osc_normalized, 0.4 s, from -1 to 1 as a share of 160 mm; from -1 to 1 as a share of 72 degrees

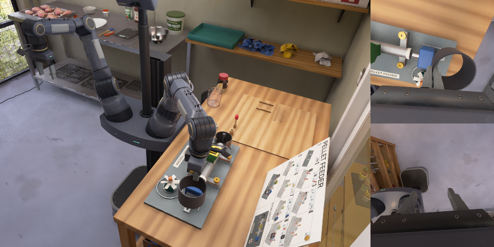R 301 -339 250, 0 0 -100, 0 -100 0, 70. L 467 527 167, 0 0 -100, 99 14 -1, 1. Base. Camera 1072 735 910, -72 -31 -62, -44 90 5

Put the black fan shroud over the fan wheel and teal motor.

[0.002, 0.002, 0.000, 0.000, 0.000, 0.000, -0.27, -0.053, -0.086, -0.006, -0.001, 0.001, -0.080, 1.00, 0.000, 0.000, 0.000]
